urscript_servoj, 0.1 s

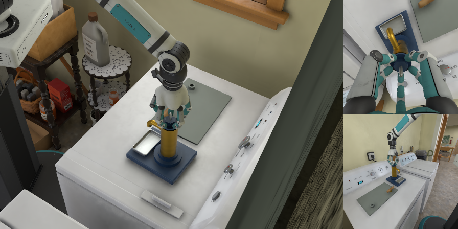R joints 15 48 77 0 55 -3, 682 -165 219, 0 0 -100, 98 -21 0, 41, tips 0 -29 146, 27 -9 146, 17 23 147, -16 23 146, -27 -9 147. Torso joints 918. Base. Camera 791 -1041 1190, -8 68 -73, 98 17 5
servoj([0.2601, 0.8351, 1.3476, -0.0021, 0.9571, -0.0452])
rq_move(189)
set_thumb([0.000, -0.029, 0.146])
set_index([0.027, -0.009, 0.146])
set_middle([0.017, 0.023, 0.147])
set_ring([-0.016, 0.023, 0.146])
set_little([-0.027, -0.009, 0.147])
set_torso([0.918])
set_base([0.000, 0.000, 0.0000])

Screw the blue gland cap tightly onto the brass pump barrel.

servoj([0.2594, 0.8326, 1.3520, -0.0026, 0.9550, -0.4892])
rq_move(188)
set_thumb([0.000, -0.029, 0.147])
set_ring([-0.017, 0.024, 0.147])
set_little([-0.027, -0.008, 0.147])
set_base([0.000, 0.000, 0.0001])
